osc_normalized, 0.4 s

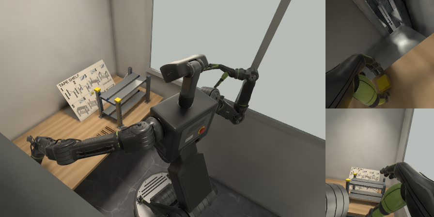R 119 -317 1246, 40 65 -65, 81 7 58, 96, tips 15 -12 123, 21 106 124, 4 106 125, -13 107 122, -28 104 102. L 430 659 805, -1 0 -100, 25 -97 0, 47, tips 15 -16 124, 24 -78 125, 7 -78 125, -10 -40 66, -22 -39 60. Base. Camera -366 529 1863, 51 -52 -69, -65 -75 8

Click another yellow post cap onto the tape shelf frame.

[0.000, 0.000, 0.000, 0.000, 0.000, 0.000, -1.00, 0.000, 0.000, 0.000, 0.000, 0.000, 0.000, 0.000, 0.000, 0.000, 0.000, 0.000, 0.000, 0.000, 0.000, 0.000, -0.001, -0.002, -0.055, 0.000, 0.000, 0.000, 0.02, 0.000, 0.000, 0.000, 0.000, 0.000, 0.000, 0.000, 0.000, 0.000, 0.000, 0.000, 0.000, 0.000, 0.000, 0.000, 0.000, 0.000, 0.000]
